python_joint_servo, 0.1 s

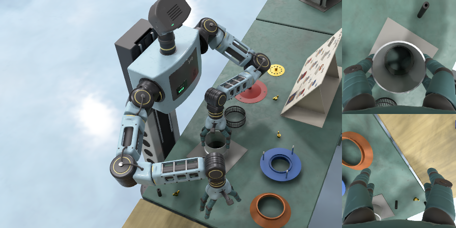R joints 62 68 -59 106 -103 95 -27, 469 -342 952, 7 -4 -100, -48 -88 0, 112, tips 19 -66 132, 19 66 131, -19 66 131, -19 -66 131. L joints 55 17 -83 124 -130 91 -58, 286 -65 883, 11 -25 -96, -93 -37 -1, 86, tips 20 50 131, 19 -52 132, -19 -50 132, -19 50 132. Torso joints 698. Base. Camera 885 -961 2292, -45 49 -74, 82 56 -13
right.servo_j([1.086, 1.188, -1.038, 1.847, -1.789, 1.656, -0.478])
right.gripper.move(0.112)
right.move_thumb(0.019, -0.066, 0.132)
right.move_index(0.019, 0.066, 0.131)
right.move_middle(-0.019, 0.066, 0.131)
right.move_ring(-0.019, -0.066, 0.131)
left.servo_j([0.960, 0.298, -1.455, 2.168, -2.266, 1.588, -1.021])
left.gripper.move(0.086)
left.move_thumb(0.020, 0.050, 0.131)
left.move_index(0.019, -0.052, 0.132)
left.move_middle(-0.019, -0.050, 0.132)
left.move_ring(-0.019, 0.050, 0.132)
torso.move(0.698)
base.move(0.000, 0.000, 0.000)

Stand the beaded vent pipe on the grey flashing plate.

right.servo_j([1.092, 1.137, -1.049, 1.813, -1.812, 1.660, -0.468])
right.move_thumb(0.019, -0.066, 0.131)
left.servo_j([0.955, 0.305, -1.459, 2.169, -2.272, 1.579, -1.022])
left.gripper.move(0.072)
left.move_thumb(0.020, 0.042, 0.132)
left.move_index(0.019, -0.039, 0.133)
left.move_middle(-0.019, -0.037, 0.133)
left.move_ring(-0.019, 0.037, 0.133)
